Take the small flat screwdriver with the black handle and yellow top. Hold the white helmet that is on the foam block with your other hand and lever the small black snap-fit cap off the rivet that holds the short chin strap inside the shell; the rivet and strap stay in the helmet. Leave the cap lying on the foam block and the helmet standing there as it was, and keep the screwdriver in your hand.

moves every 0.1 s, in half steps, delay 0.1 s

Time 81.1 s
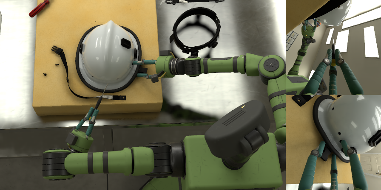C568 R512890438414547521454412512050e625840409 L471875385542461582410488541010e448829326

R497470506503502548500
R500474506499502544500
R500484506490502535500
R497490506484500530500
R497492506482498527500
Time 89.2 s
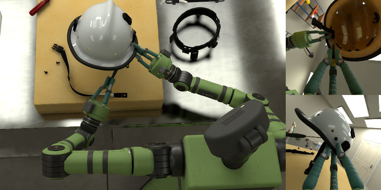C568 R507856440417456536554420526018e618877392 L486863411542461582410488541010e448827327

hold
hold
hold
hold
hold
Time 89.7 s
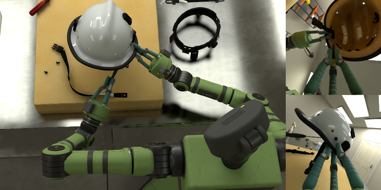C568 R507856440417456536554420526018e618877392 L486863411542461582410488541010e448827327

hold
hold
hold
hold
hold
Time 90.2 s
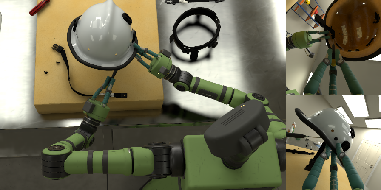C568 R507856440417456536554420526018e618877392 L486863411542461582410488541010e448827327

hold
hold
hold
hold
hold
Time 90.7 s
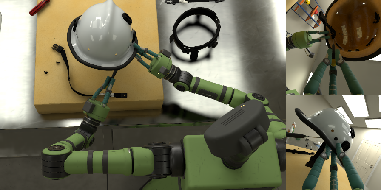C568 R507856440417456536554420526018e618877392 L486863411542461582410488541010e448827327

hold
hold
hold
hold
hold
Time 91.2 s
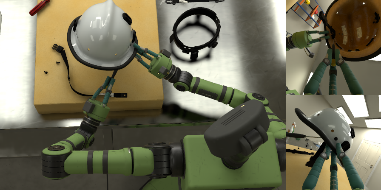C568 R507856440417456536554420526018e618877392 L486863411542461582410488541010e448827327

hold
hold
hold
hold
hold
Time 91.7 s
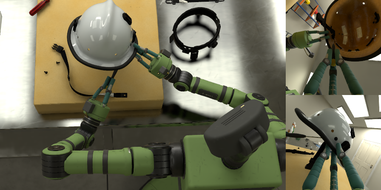C568 R507856440417456536554420526018e618877392 L486863411542461582410488541010e448827327

hold
hold
hold
hold
hold
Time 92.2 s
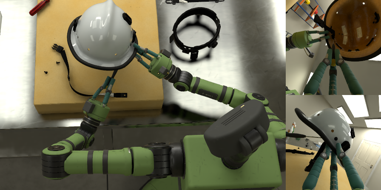C568 R507856440417456536554420526018e618877392 L486863411542461582410488541010e448827327

hold
hold
L504498501500498497500
L508496503500496497500
L516492507500494494500
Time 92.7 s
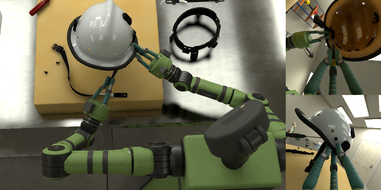C568 R507856440417456536554420526018e618877392 L486863411541461582409489540010e448827327

L518490510
L520490511500496497500
L517490511
L514494509
L510496504
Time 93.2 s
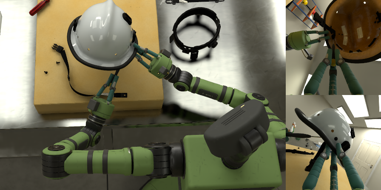C568 R507856440417456536554420526018e618877392 L490861413538460583408491538010e448828328

L506498503
L506496503
L504496504
L504496504
L504496504
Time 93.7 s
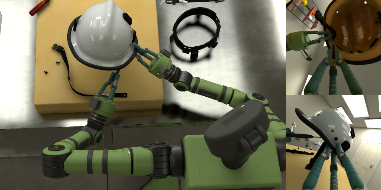C568 R507856440418456536554420526018e618877392 L490861414538460584408491538010e448829328

L504496504
hold
hold
R499496496
hold
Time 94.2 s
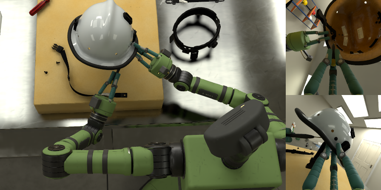C568 R507856440418456536554420526018e618877392 L491861415538460584408491538010e448829328

hold
hold
hold
hold
hold
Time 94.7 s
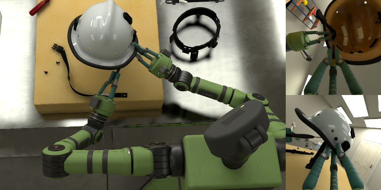C568 R507856440418456536554420526018e618877392 L491861415538460584408491538010e448829328

hold
hold
hold
hold
hold
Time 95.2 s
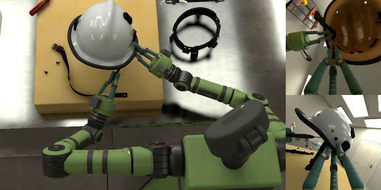C568 R507856440418456536554420526018e618877392 L491861415538460584408491538010e448829328

hold
hold
hold
hold
hold
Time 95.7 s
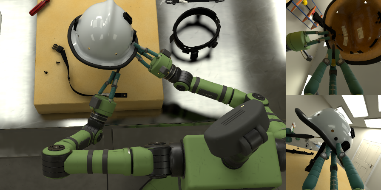C568 R507856440418456536554420526018e618877392 L491861415538460584408491538010e448829328

hold
hold
hold
hold
hold
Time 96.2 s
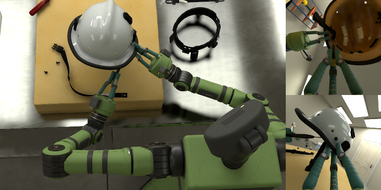C568 R507856440418456536554420526018e618877392 L491861415538460584408491538010e448829328

hold
hold
hold
hold
hold
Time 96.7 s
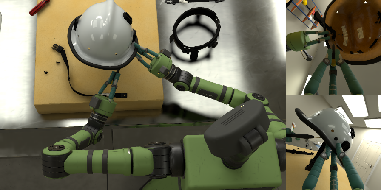C568 R507856440418456536554420526018e618877392 L491861415538460584408491538010e448829328

hold
L501498501506494514500
L501498501511490523500
L501498501507494516500
L501498499500502497500
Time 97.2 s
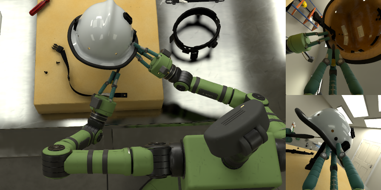C568 R507856440418456536554420526018e618877392 L491861415538460584408482534010e448829328

L501496499492510483500
L501496499489512477500
L501496499496506490500
L503498500504498507500
L501498501510490521500
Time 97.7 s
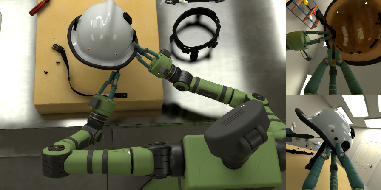C568 R507856440418456536554420526018e618877392 L491861415538461584408491538010e448829328

L501498501513488527500
L500498500516486533500
L501498499517484537500
L501498499520480540500
L503500497518478541500
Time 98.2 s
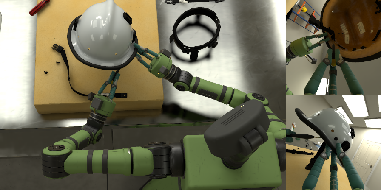C568 R507856440418456536554420526018e618877392 L490861415538461584409467526010e448829328

L503500497518478541500
L503500497518478541500
L504500499520478542500
L504500499520478542500
L503500500518478541500
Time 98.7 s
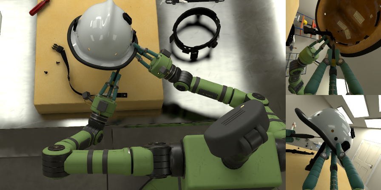C568 R507856440417456535554420526018e618877392 L491861415536460584420440506010e448829328

L503500500518480541500
L503498500517480542500
L503498500517480542500
L501498499517480542500
L501500499517482540500
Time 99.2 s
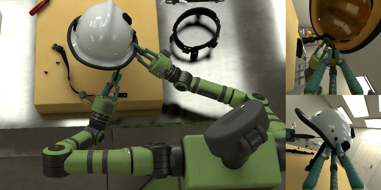C568 R507856440418456536554420526018e618877392 L491861415535460585441420487010e448829328

L501500499513488530500
hold
hold
hold
hold
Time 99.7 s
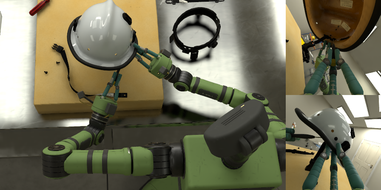C568 R507856440417456536554420526018e618877392 L491861415536460585453414480010e448829328

hold
hold
L503500497
hold
hold
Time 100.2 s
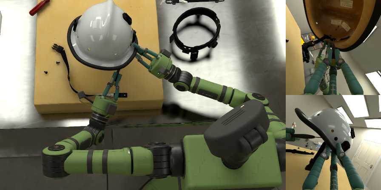C568 R507856440417456536554420526018e618877392 L491861415535460585452414480010e448829328

hold
L503498497
hold
hold
L500500497
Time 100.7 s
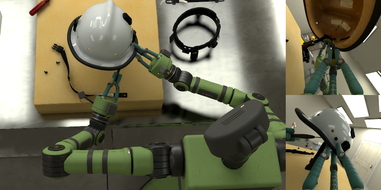C568 R507856440417456535554420526018e618877392 L491861415535460585452414480010e448829328

L494500497501504501500
L490502496
L486502491500506503500
L486504491
hold
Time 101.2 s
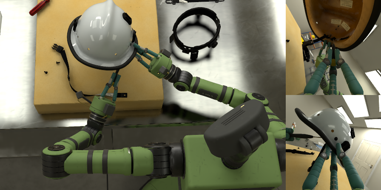C568 R507856440417456536554420526018e618877392 L489861414538461584453414481010e448828328

hold
hold
hold
hold
hold
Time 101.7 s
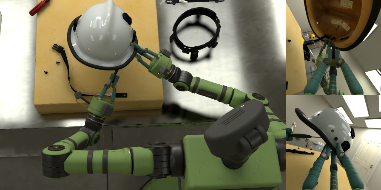C568 R507856440417456536554420526018e618877392 L489862414539461584453414481010e448828328

hold
L501498499
hold
hold
hold
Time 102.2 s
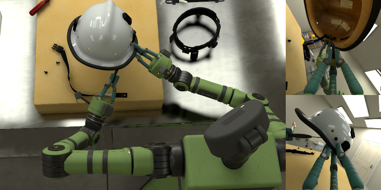C568 R507856440417456536554420526018e618877392 L489861414538461584453414481010e448828328

hold
hold
hold
hold
L503496503
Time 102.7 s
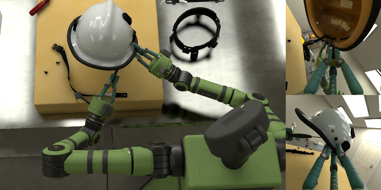C568 R507856440417456536554420526018e618877392 L489861414539461584453414481010e448828328

L504494507
L507492507
L510496504
L511498500
L511498497
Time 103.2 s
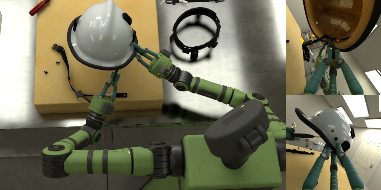C568 R507856440417456536554420526018e618877392 L490861415538461584453414481010e448828328

hold
hold
L500500497
L496500499
L492500500
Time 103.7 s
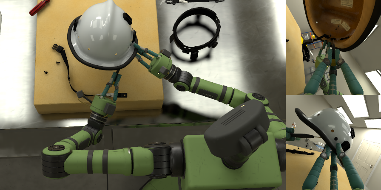C568 R507856440417456536554420526018e618877392 L490861415538461584453414481010e448828328

L492498500
L494498500
hold
hold
hold
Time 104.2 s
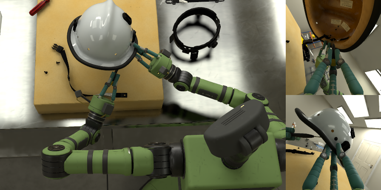C568 R507856440417456536554420526018e618877392 L489861415539461584453414481010e448828328

hold
hold
hold
hold
hold
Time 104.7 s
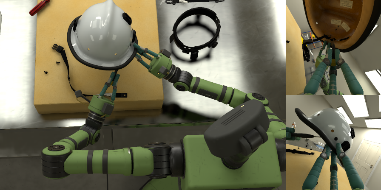C568 R507856440417456536554420526018e618877392 L489861415539461584453414481010e448828328

hold
hold
hold
R501496499506500503500 L500500497
R501496499508500503500 L499502496
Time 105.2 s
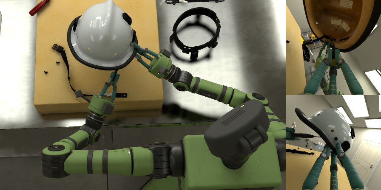C568 R507856440417456535554420525018e618877392 L489861415538461584453414481010e448828328

R501496501514502503500 L497502494
R503494503518502504500 L497504492
R501494504523502503500 L497504492
R500494503523500503500
R500496503520500503500 L499500496
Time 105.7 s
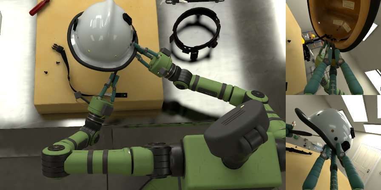C568 R507856441417453531553417516018e617874394 L488861414539461584453414481010e448828328

R501496501514502503500 L500500497
R503496500508502503500
hold
R501494499
hold
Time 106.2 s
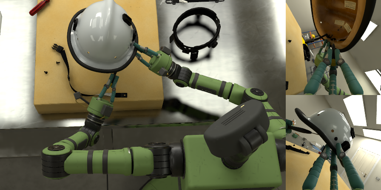C568 R507856441417452528553416511018e617873395 L488862413539461584453414481010e448828328

hold
hold
hold
hold
hold
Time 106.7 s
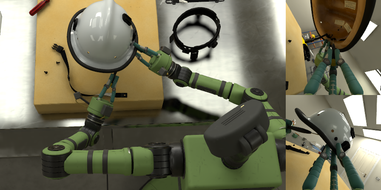C568 R507856441417452528553416511018e617873395 L488862413539461584453414481010e448828328

hold
hold
hold
hold
hold
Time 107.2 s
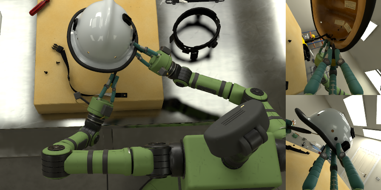C568 R507856441417452528553416511018e617873395 L488862413539461584453414481010e448828328

hold
hold
hold
hold
hold
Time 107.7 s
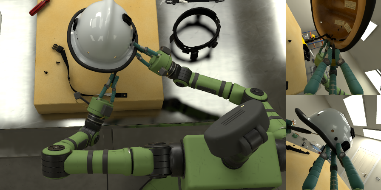C568 R507856441417452528553416511018e617873395 L488862413539461584453414481010e448828328

hold
hold
hold
hold
hold
